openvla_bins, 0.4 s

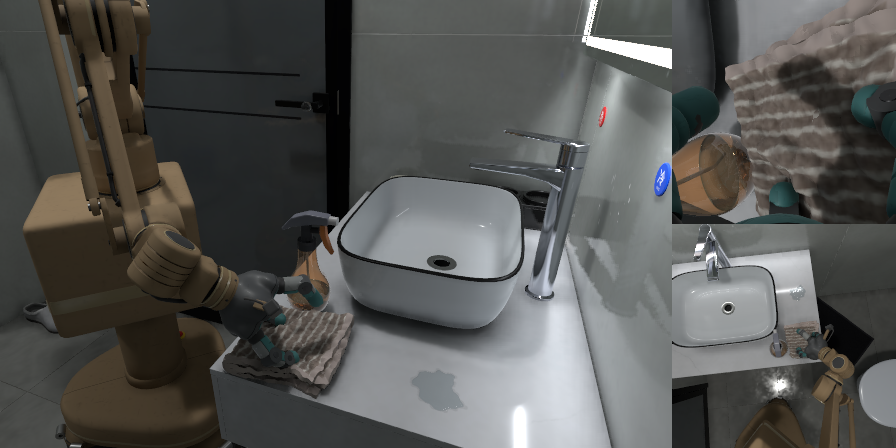R -69 157 669, 73 49 48, -62 77 15, 87, tips 0 -52 119, 47 27 119, -47 27 119. Camera 480, 0 -90 -43

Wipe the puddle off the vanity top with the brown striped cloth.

128 130 129 128 128 128 139 128 133 128 125 127 128 131 126 128
